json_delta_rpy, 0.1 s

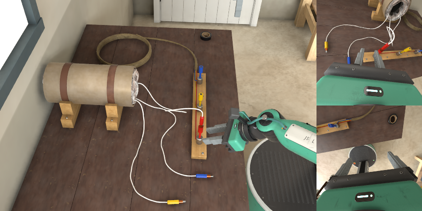R 438 -212 262, -1 0 -100, -1 -100 0, 110. L 537 319 125, 75 -28 -60, -27 -96 10, 30. Base. Camera 628 1022 968, 6 -70 -72, -100 -8 -1

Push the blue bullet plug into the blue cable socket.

{"left": {"position": {"x": 1.9, "y": 3.8, "z": -0.5}, "rotation": {"roll": 1.1, "pitch": 3.7, "yaw": 1.1}}}
